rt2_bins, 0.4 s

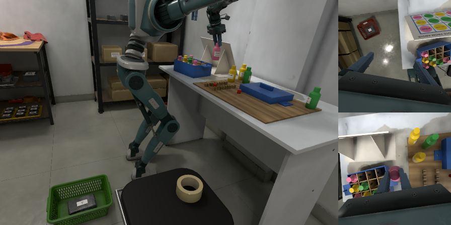R 441 -114 977, 39 11 -92, 26 -97 0, 25. L 482 351 1108, 1 0 -100, -26 -97 0, 110. Base. Camera -321 -1284 1119, 33 84 -43, 94 -34 7

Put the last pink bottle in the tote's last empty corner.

0 121 185 128 129 128 163 220 128 128 128 128 128 128 0 128 128 128
